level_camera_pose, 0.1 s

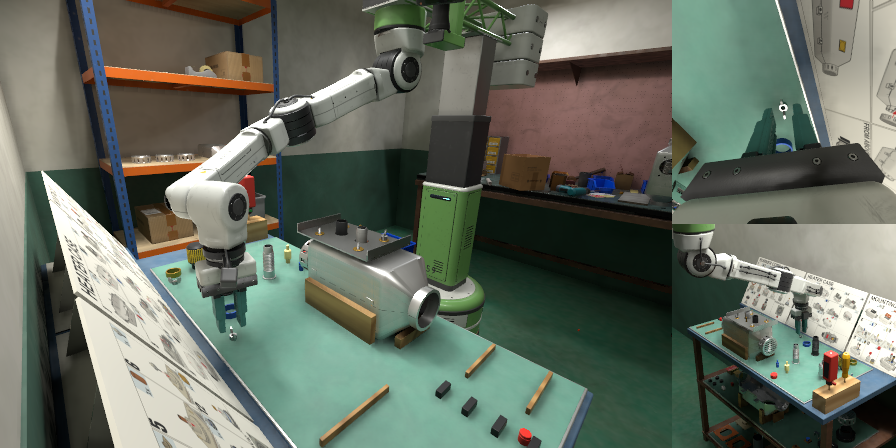R -189 358 518, 0 100 0, -84 0 -54, 26. Base. Camera 407, 1 30 95, 100 -2 0
R453589379500600500416500446026 B500500500

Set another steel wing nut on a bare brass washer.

hold
